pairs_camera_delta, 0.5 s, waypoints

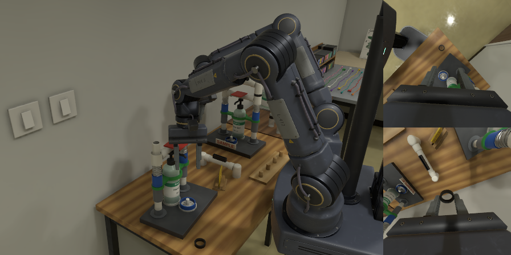R 15 -39 1362, -13 82 56, -81 23 -53, 35. L -12 112 1021, 1 97 24, -99 3 -10, 52. Base. Camera 791, 1 -90 -43

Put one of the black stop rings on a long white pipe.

R: position x=-31 y=-23 z=-148 rotation rx=+0.3 ry=-13.4 rz=-6.3 grip=-11 | L: position x=+30 y=+138 z=+16 rotation rx=+0.5 ry=-15.4 rz=-6.9 | base forward=+0 left=+0 turn_left=+0.0
